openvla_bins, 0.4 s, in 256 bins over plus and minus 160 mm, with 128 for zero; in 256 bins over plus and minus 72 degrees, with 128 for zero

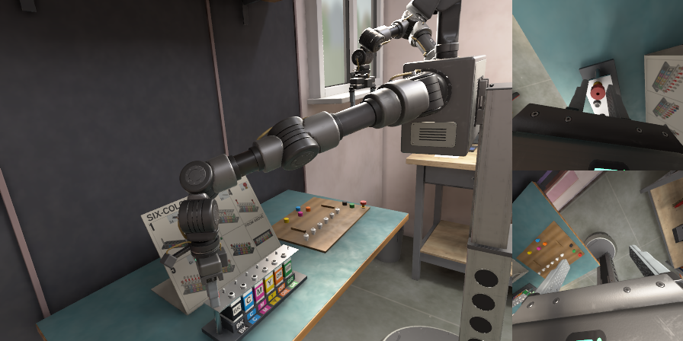R 496 -308 1487, 10 95 29, 89 -22 41, 110. L -102 296 752, 10 95 28, -32 -24 92, 34. Base. Camera 606, -10 -95 -28

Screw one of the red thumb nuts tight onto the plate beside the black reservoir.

128 128 128 128 128 128 255 128 128 128 122 74 112 38 128 128 128
